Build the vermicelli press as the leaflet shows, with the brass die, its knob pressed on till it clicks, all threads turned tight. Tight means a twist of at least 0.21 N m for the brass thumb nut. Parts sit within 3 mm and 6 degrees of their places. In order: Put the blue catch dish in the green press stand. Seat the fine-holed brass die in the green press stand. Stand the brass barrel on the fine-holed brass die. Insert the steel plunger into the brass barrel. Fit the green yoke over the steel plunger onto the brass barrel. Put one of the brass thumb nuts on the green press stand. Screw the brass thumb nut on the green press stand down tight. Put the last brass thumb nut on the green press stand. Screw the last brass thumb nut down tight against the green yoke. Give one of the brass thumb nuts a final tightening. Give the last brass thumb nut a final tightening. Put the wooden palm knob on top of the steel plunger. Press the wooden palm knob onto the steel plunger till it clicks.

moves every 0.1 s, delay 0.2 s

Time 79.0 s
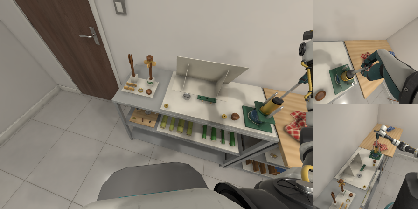C552 R659592354500600500592500539004t515535624i524555625m506555625r490541561l478540555e607581278

hold
R499497499t501506498
R499496499t501508498i499497499m500497499r500500499l501501499
Rt501512496i499495498m500495498r500501498l501501498
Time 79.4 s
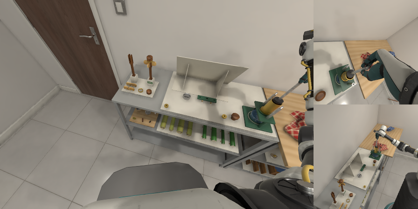C552 R659592354500600500592501539004t515536624i524555625m506555625r490541561l478540555e607581279

Ri499494498r500501497
Rt501510497l500501498
R498497498i499495498r499501498
Rt500509497m500496498r499501498l500501498
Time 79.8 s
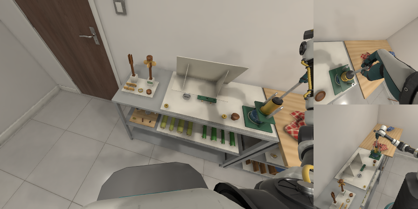C552 R659592354500600500592500539003t515537624i524555625m506555625r490542559l479541553e607581279

R498497498t500508497
Rt500508498i499496499r500500499
R497498498
hold
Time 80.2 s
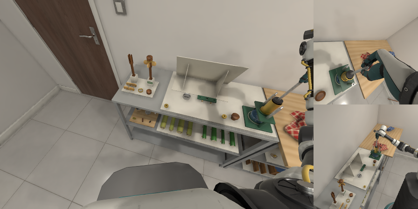C552 R659591354500600500592500539003t515537624i524555625m506555625r490543556l478542551e607581279

hold
R498497498t500506498i499497499m500497499r500500501l500500501
Rt500504498m500498499r500499502l500499502
R498497498t500503499i499498499r500499503l501499503
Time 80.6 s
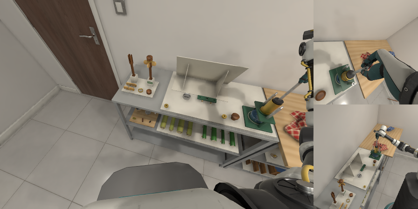C552 R658592354500600500592500539004t515536624i524555626m507555625r490543556l478542551e607581278

Rt500503499m500498499r500499503l501499503
Rt500505499r500499503
Rt501508498i500497499m500497499r500500501
Ri499496499r500500499l500500499
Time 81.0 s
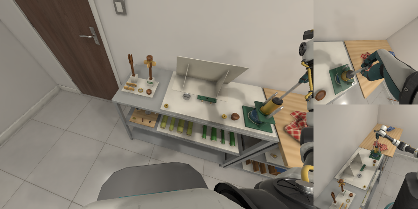C552 R658591354500600500592500539005t515535624i524555625m507555625r490542559l479541554e607581277

Rr500501498
Rt500506498i499496499
Rt500504499i500497499
Rt500503499i500498499m499498499r500500501l501500501
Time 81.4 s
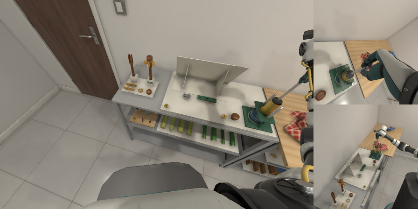C552 R658591354500600500592500539004t515536624i524555626m507555626r490542559l478541554e607581277

Rt500503499r500499502
R499498498t500502499r500499503l500499502
Rl500499502
Rt500505499
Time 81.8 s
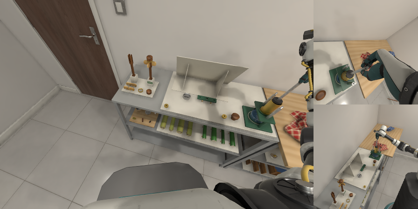C552 R658591354500600500592500539005t515536624i524555626m506555626r490542560l479541554e607581278

R498497498t501508498i499497499m500497498r500500499l501500500
Rt501510497i499496499m500496498r500500497l501501498
R499497497t501508498
Rr500501497l500501498
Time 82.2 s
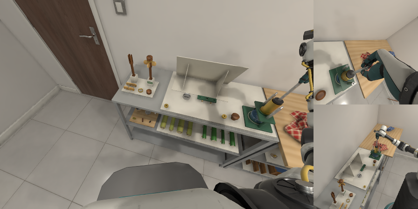C552 R658591354500600500592500539004t515536624i524555625m506555625r490541562l479540556e608581277

R499498498t500506498l500501498
Rt500505499i499497499m500497499
R499499499t500504499m500498499r500500501l500500501
R499499499t500503499i499498499
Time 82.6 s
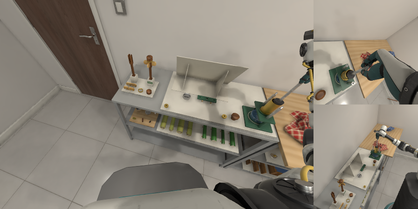C552 R658591353500600500592500539004t516537624i524555626m506555625r490542558l479541553e608580276

Rt500503499r500499503l500499502
Rt500502499m500499499r500499503l501499502
Rl501499502
Rt500504499
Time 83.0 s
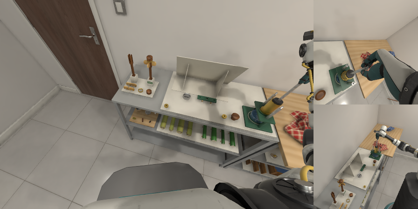C552 R658592353500600500592500539005t515536624i524555626m506555625r490542560l478541554e608580276

Rt500507498i499497499m500497499
R498498499t501510497i499496498m500496498r500501498l500501498
R498501499m500495498r500500497
R498504498m500496498
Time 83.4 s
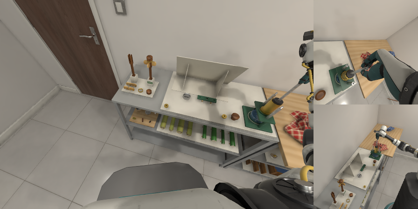C552 R658592353500600500592500539005t515536624i524555625m506555625r490541562l479540556e608580276

R499509498i499495499r499501497l500501498
R498513498t501510497m499495498r499501497
R497517499501500500500i499494499l500501498
R497518499r500501498
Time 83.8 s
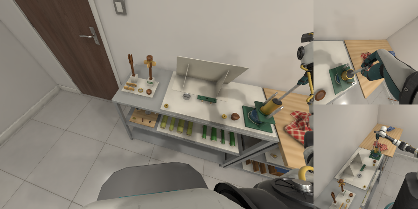C552 R658594353500600500592500539004t515537624i524555625m507555625r490541559l479541554e609581275

R498521498t500508497i499495498m500496498l500500499
R499522498t500506498i499497498m500497498r500501500
R499523499t500504499i499498499m501498499r500500501l501499501
R498522499t500504499r500499502l501499502
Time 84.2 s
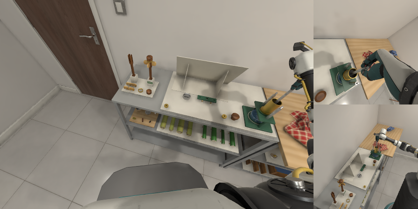C552 R658603353500600501592500539003t515537624i524554626m506555625r490543556l478542552e610582270

R498517499t500507498i499496499m500497499r500499502
R499511499r500500501
R499504499t500507498i499497499
Rt500506498
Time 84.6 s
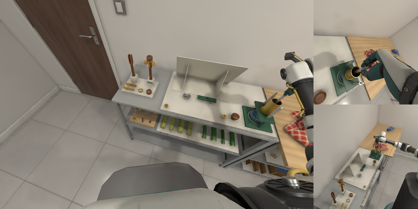C552 R658612353500600500592500539004t515536624i524555626m507555625r490542558l479541553e610585268

Rt500505499
Rt500504499m500498499r500500501
Ri500498499l500500501
R499498499t500502499i500499499m500499499
